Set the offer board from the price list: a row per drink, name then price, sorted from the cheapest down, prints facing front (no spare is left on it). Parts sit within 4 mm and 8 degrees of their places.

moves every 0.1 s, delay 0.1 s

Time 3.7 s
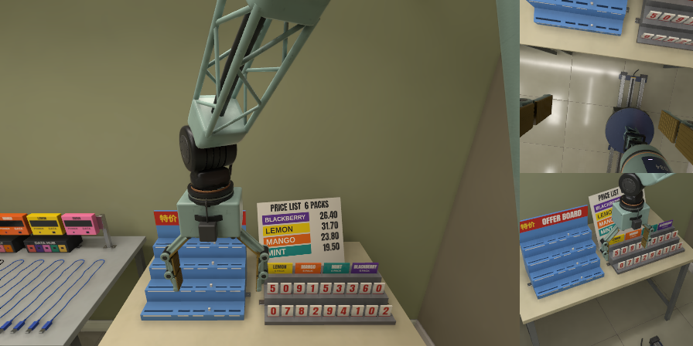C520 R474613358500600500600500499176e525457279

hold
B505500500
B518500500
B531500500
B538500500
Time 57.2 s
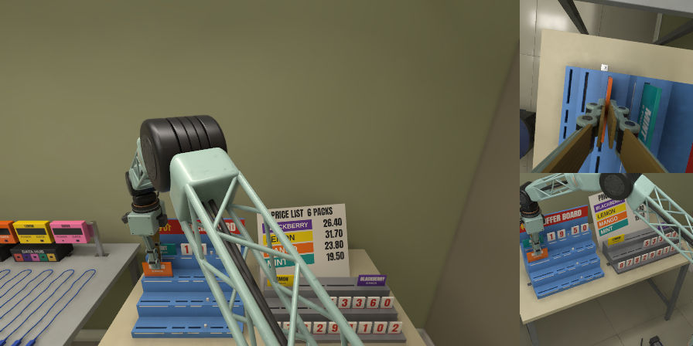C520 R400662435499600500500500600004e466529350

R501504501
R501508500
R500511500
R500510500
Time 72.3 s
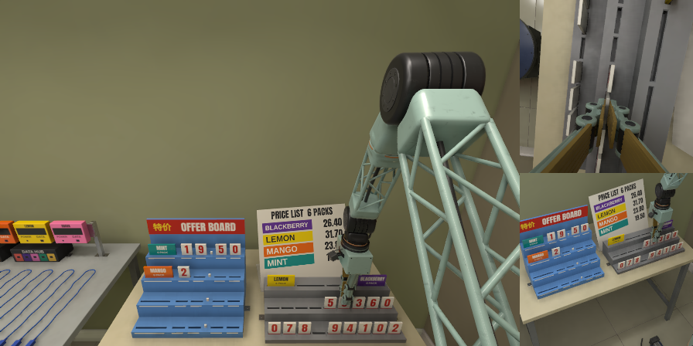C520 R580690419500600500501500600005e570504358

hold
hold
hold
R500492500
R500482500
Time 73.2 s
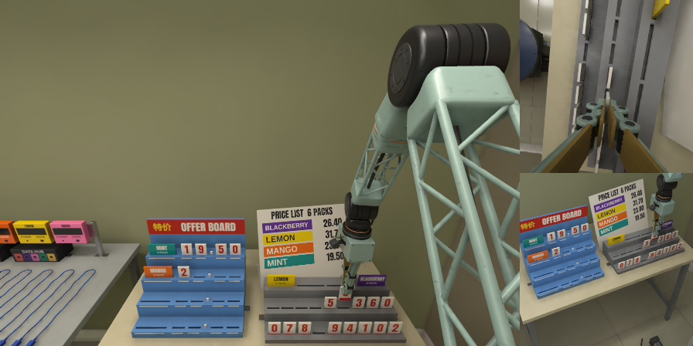C520 R578671419500600501501499600004e567493347

R473458503
R463468505
R453482506
R447493506
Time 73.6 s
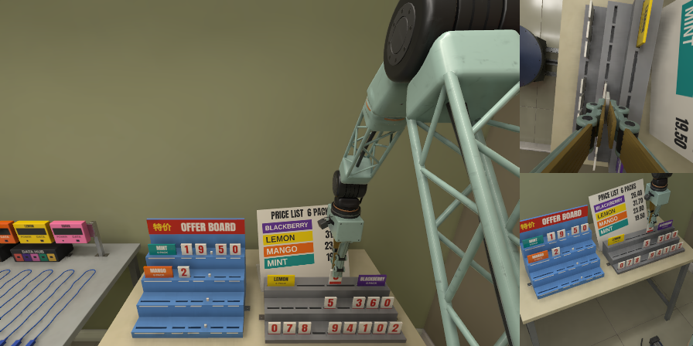C520 R563656421501600500501500600004e557486340

R445498507
R445498506
R446499506
R445500506
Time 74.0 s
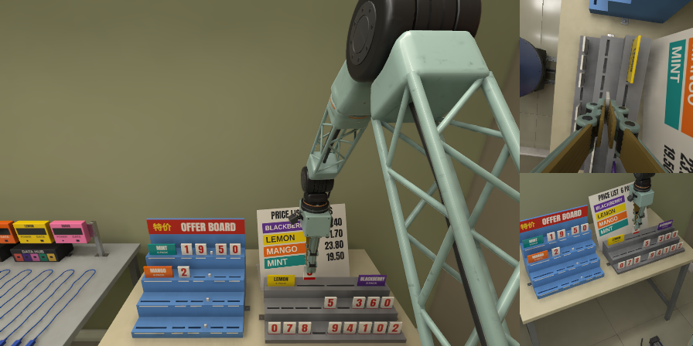C520 R539655424501600500501500600004e543487341

R445500506
R446499506
R446499506
R446498507
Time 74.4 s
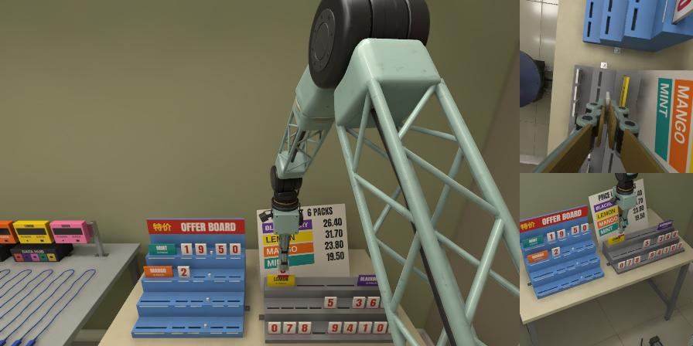C520 R515655426501600500501500600004e530489342

R445499506
R445499506
R446499506
R446498506
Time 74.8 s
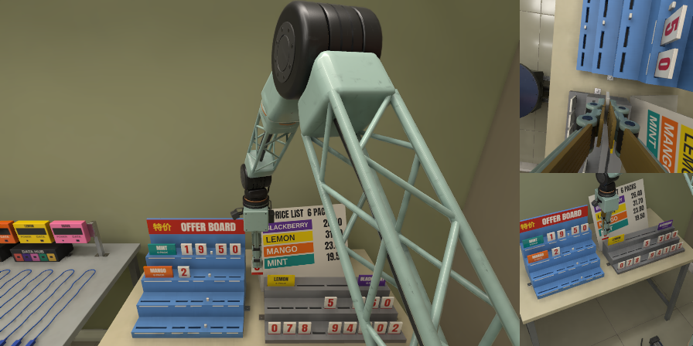C520 R491654429501600500501500600004e517493344

R445499506
R445500507
R446499507
R446499507
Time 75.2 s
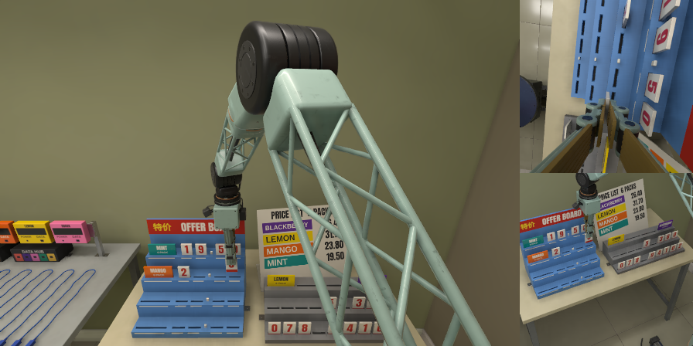C520 R466653432501600499501501600004e504499345

R446501506
R448504506
R457511505
R470517504
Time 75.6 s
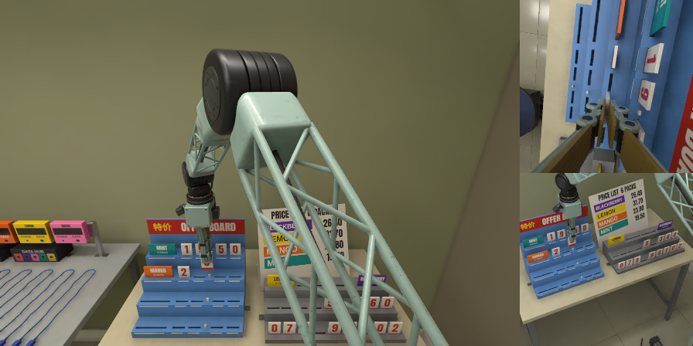C520 R444655435502600499501501600004e491508348

R483519503
R494516501
R500509500
hold
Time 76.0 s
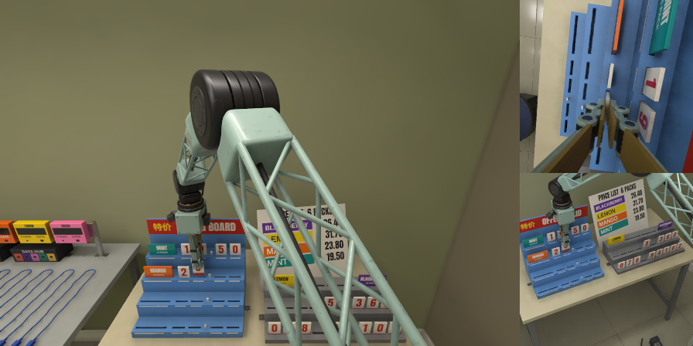C520 R439662435500600500501500600004e488512350

hold
hold
R501502501
R501505501
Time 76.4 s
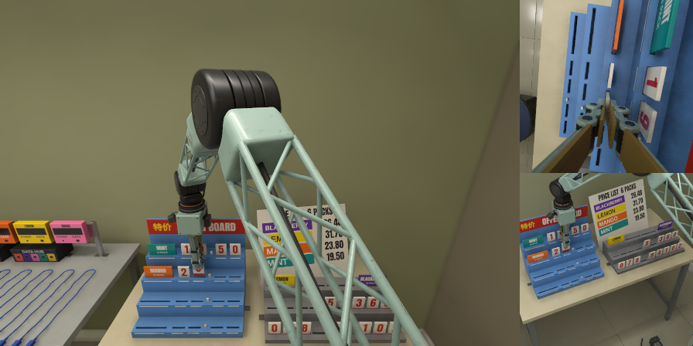C520 R440662435500600500501500600004e488512350

R500509500
R500511500
R500510500
R500507500
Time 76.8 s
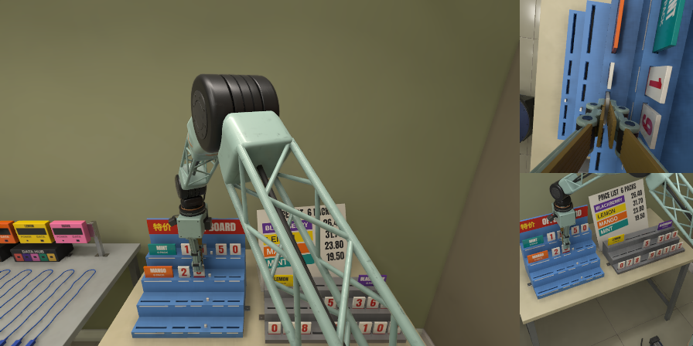C520 R440666435499600500501500600004e487513351

R500503500
hold
hold
R500500500500500500512
hold
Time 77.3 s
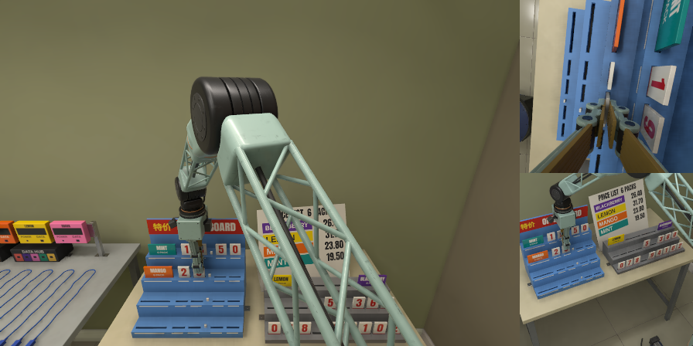C520 R440667435500600500501500600004e487514351

hold
hold
hold
hold
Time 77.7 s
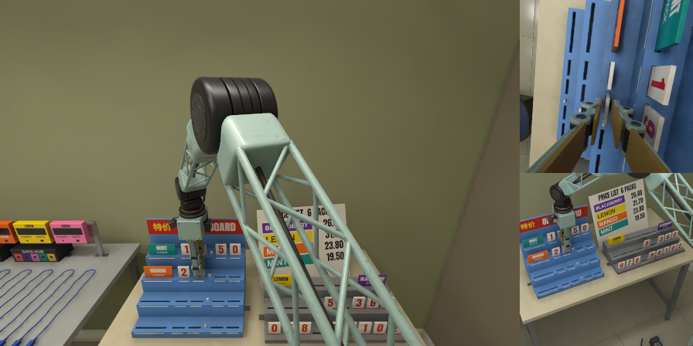C520 R440667435500600500501500600018e487514351

R500495500
R500487500
R504478499
R509474497
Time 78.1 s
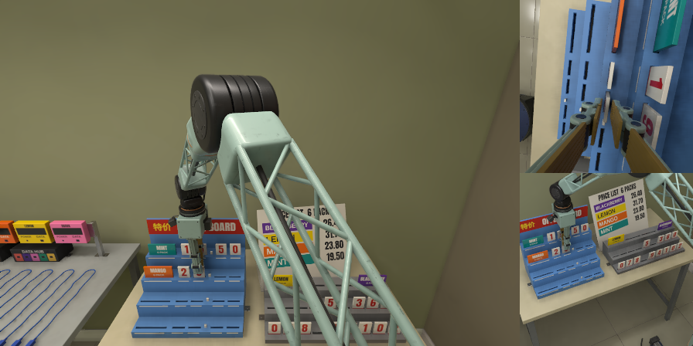C520 R440663435500600500501500600018e488511349

R521478493
R535487489
R545499486
R548507484
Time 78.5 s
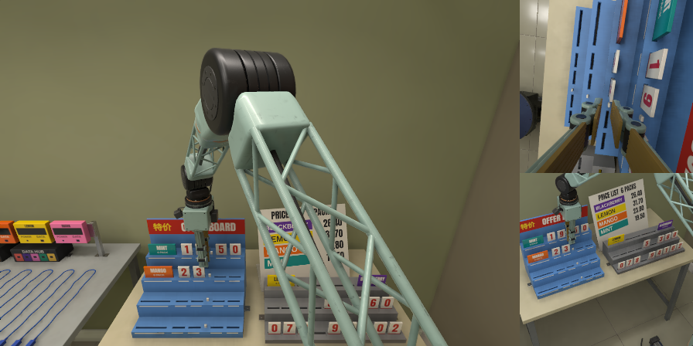C520 R451655432499600501501499600018e497501345

R549512483
R550514483
R550515484
R549516484
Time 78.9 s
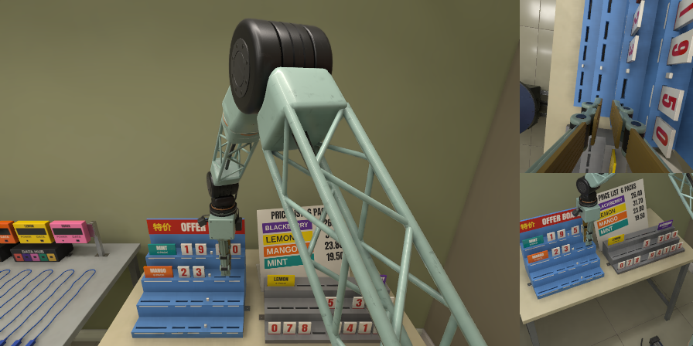C520 R473661424498600501501499600018e509495343

R549516484499500498506
R549515484
R549516484
R549517484
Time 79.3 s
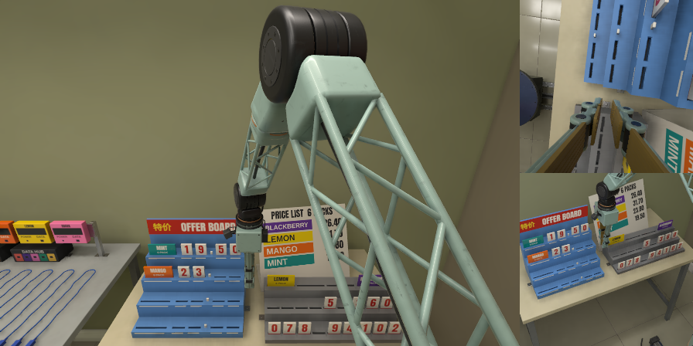C520 R495668417499600501501499600024e520493344

R549517484
R548518484
R547520484
R546522485
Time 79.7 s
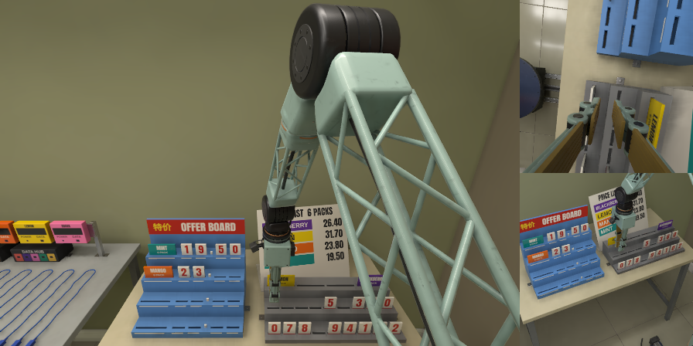C520 R517676409499600500500500600024e531492346

R544525485
R541530486
R532532490
R519531494
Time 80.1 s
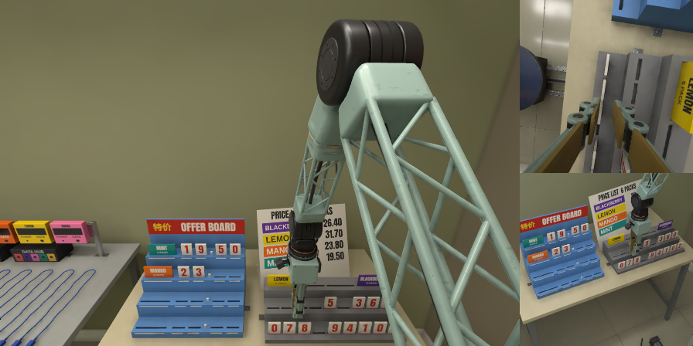C520 R536688403499600500500500600024e542498354

R508527497
R502520499
R500512500
hold
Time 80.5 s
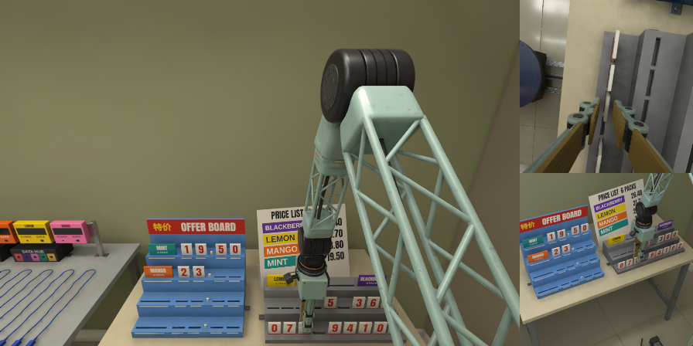C520 R539699401500600500501500600024e542504359

R500501500
hold
hold
R500500500500500500476
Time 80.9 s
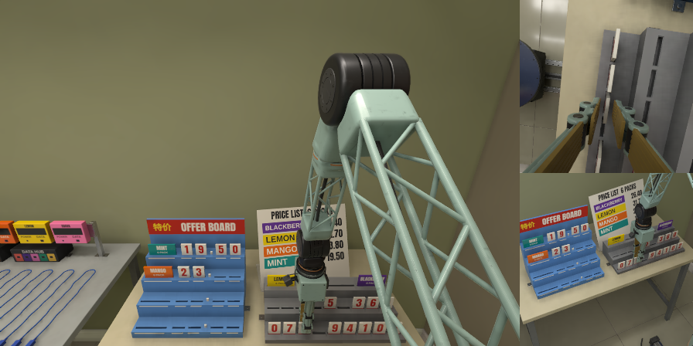C520 R539699402500600500500500600024e542504360

hold
hold
hold
hold
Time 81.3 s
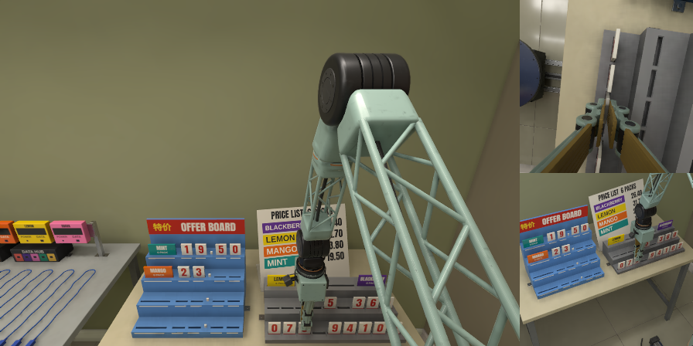C520 R539699402500600500500500600005e542504360

hold
hold
hold
R500493500
R500484500
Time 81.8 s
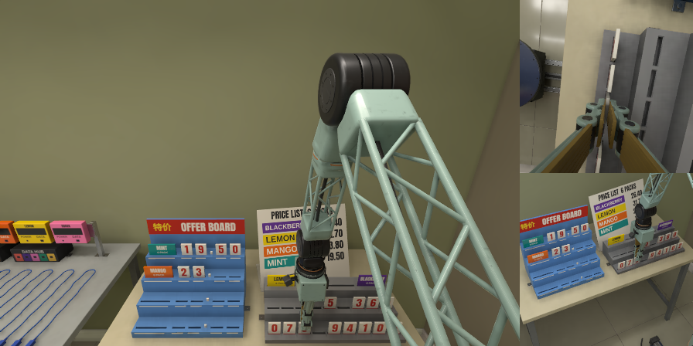C520 R539698401500600500500500600004e542504359

R500472500
R499463501
R496455501
R490453504
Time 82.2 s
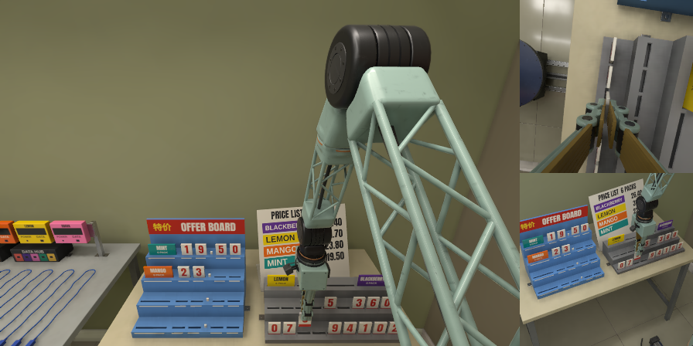C520 R538683402500600501500499600004e542493348

R479457509
R469465514
R460476517
R455485519
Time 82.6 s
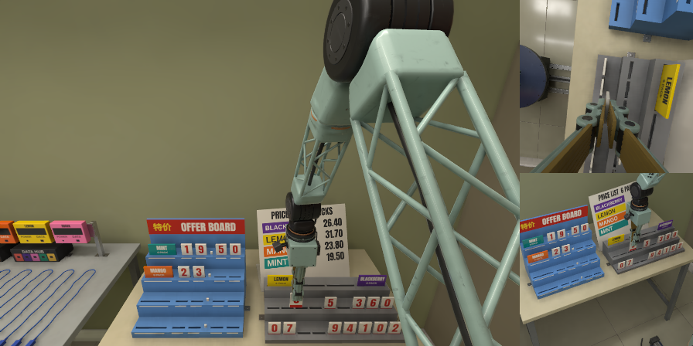C520 R526667407501600500501500600004e535486340

R453491520
R453492520
R452493520
R452493520
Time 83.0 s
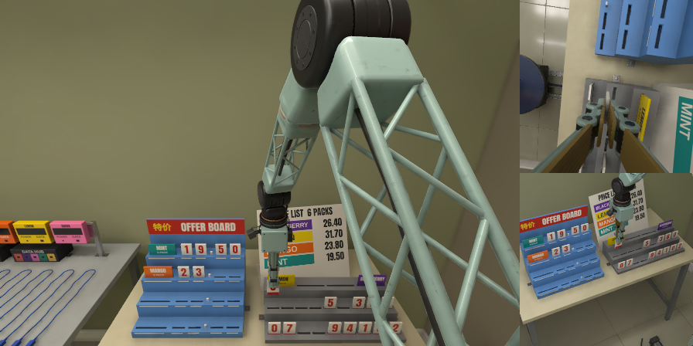C520 R505662416501600499501501600004e524489341

R452494520
R452494520
R453495520
R453495520
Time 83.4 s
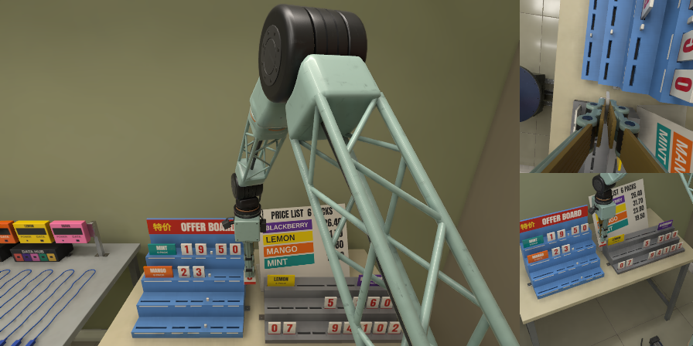C520 R485659425501600499501501600004e513495344

R453497519
R455498519
R461502517
R470505512
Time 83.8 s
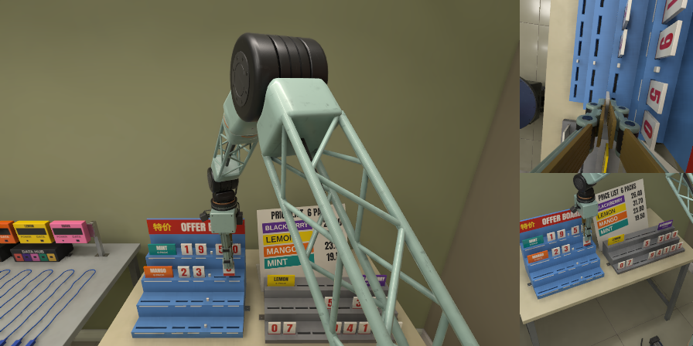C520 R465658433502600499500501600004e502502348

R482508507
R492509503
R498507502
hold
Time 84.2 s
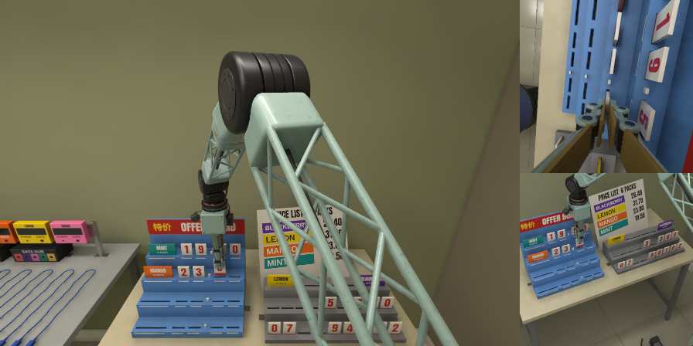C520 R460662435500600500500500600004e499506350

hold
hold
R499502499
R499505499
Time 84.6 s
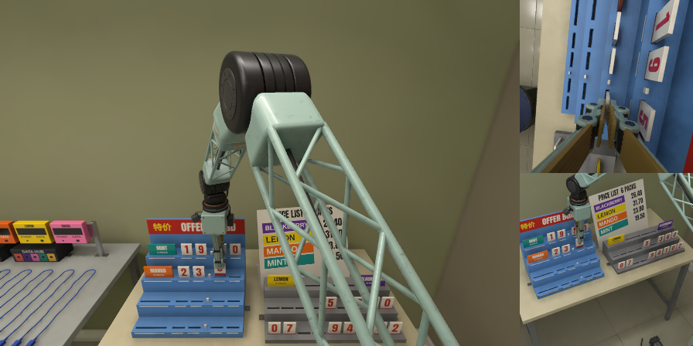C520 R460662435500600500500500600004e499506350

R499509499
R500511500
R500509500
R500507500
